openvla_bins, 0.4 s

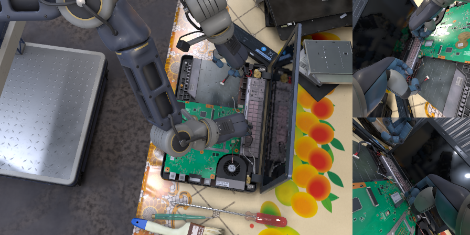R 158 26 946, 42 20 89, 87 -37 -32, 0, tips 17 37 67, 15 40 104, 5 37 62, -8 34 56. L 122 -120 957, -8 27 96, -81 -58 10, 8, tips 15 -25 90, 15 -54 92, 6 -37 62, -8 -34 55. Camera 936, -2 -34 -94

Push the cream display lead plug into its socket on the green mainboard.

127 130 127 128 128 128 0 128 128 128 128 130 128 128 128 128 128 128 128 128 128 128 128 128 128 23 128 128 128 128 128 128 128 128 128 128 128 128
